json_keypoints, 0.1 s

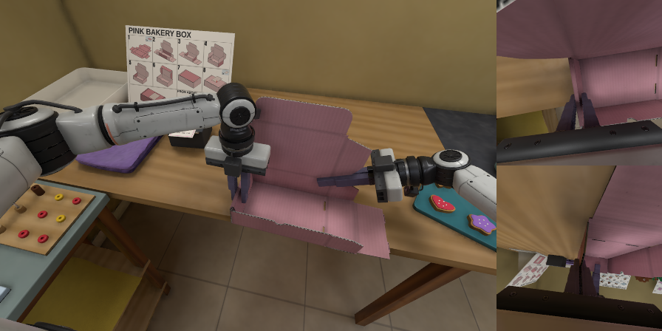R 571 -79 913, 2 91 -42, -100 2 0, 3. L 481 121 900, -1 0 -100, -3 -100 0, 15. Base. Head 13 46. Camera 148 19 1375, 67 16 -72, 23 -97 0
{"right": {"points": [568.9, -187.7, 964.0, 582.2, -79.2, 913.2, 559.7, -78.8, 913.2]}, "left": {"points": [481.9, 121.3, 1020.0, 480.6, 103.7, 900.1, 481.6, 138.2, 899.9]}, "base": [0.0, 0.0, 0.000], "head": [0.236, 0.808]}

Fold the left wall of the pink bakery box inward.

{"right": {"points": [569.0, -186.4, 962.7, 579.7, -78.7, 910.0, 559.7, -78.5, 910.1]}, "left": {"points": [482.5, 120.9, 1020.9, 481.8, 107.0, 900.9, 482.5, 134.3, 900.8]}, "base": [0.1, 0.0, 0.000], "head": [0.237, 0.808]}
